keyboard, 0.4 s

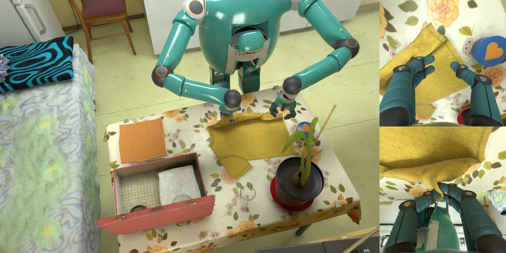R 118 1187 853, 0 92 40, -99 5 -12, 0, tips 0 -13 144, 12 -1 145, -12 0 145. L 362 1195 830, 2 100 9, 87 3 -49, 31, tips 0 24 146, 12 -24 147, -12 -24 147. Base. Camera 1290, -4 84 55, 100 5 0

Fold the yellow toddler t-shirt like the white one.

R> a5 f1 w29 k6 e6 j1 L> w15 k1 e13 j1
